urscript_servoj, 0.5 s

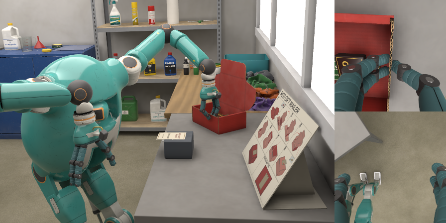R joints 95 99 -63 127 -81 83 -37, 415 -317 953, 12 0 -99, -1 -100 0, 126, tips 0 -75 145, 12 74 147, -12 74 147. L joints 78 122 -78 122 -80 62 -97, 334 490 870, 2 3 -100, -44 -90 -4, 0, tips 0 8 145, 12 -7 146, -12 -7 146. Torso joints 416. Base. Camera 1231 -1042 1463, -57 76 -30, 81 59 -4
servoj([1.6495, 1.7326, -1.1027, 2.2161, -1.4148, 1.4484, -0.6506]) # right
rq_move(0) # right
set_thumb([0.000, -0.075, 0.145]) # right
set_index([0.012, 0.074, 0.147]) # right
set_middle([-0.012, 0.074, 0.147]) # right
servoj([1.3652, 2.1305, -1.3619, 2.1234, -1.3918, 1.0831, -1.6947]) # left
rq_move(255) # left
set_thumb([0.000, 0.008, 0.145]) # left
set_index([0.012, -0.007, 0.146]) # left
set_middle([-0.012, -0.007, 0.146]) # left
set_torso([0.416])
set_base([0.000, 0.000, 0.0000])

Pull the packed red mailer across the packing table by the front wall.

set_thumb([0.000, -0.075, 0.146]) # right
servoj([1.3534, 2.1935, -1.3719, 2.2252, -1.4084, 1.0485, -1.7863]) # left
set_thumb([0.000, -0.004, 0.140]) # left
set_index([0.012, 0.001, 0.142]) # left
set_middle([-0.012, 0.001, 0.142]) # left
